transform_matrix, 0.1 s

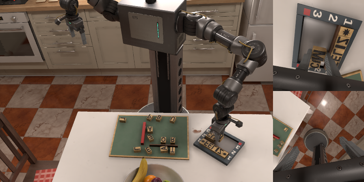R 371 -300 1192, 0 0 -100, -34 -94 0, 110. L 417 541 810, -1 0 -100, 97 -25 -1, 35. Camera 1389 721 1999, -62 -42 -66, -48 87 -10
right matrix: 0.939 -0.343 -0.001 0.371 -0.343 -0.939 0.000 -0.300 -0.001 0.000 -1.000 1.192; gripper: 0.110
left matrix: 0.253 0.968 -0.006 0.417 0.968 -0.253 0.004 0.541 0.002 -0.007 -1.000 0.810; gripper: 0.035

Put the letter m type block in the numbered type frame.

right matrix: 0.939 -0.344 -0.001 0.371 -0.344 -0.939 0.000 -0.301 -0.001 0.000 -1.000 1.192
left matrix: 0.257 0.966 -0.006 0.417 0.966 -0.257 0.004 0.541 0.002 -0.007 -1.000 0.801; gripper: 0.029
